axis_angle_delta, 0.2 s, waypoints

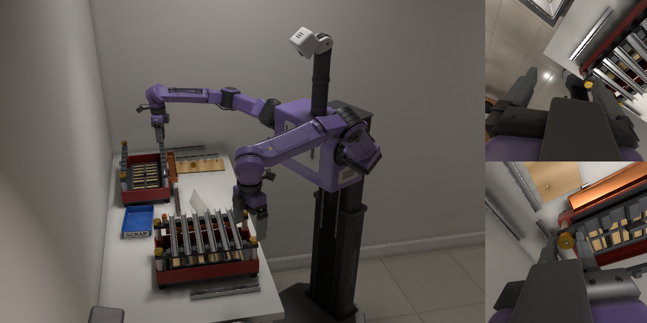R 395 -643 1037, 0 0 -100, 65 76 0, 34. L 601 301 1162, 0 0 -100, 0 -100 0, 94. Base. Camera 1298 1228 1975, -52 -72 -46, -81 59 -1

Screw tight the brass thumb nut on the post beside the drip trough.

right position: 0.0 0.0 0.0; rotation: 0.03 -0.11 0.99 0.5
base: 0.0 0.0 0.0
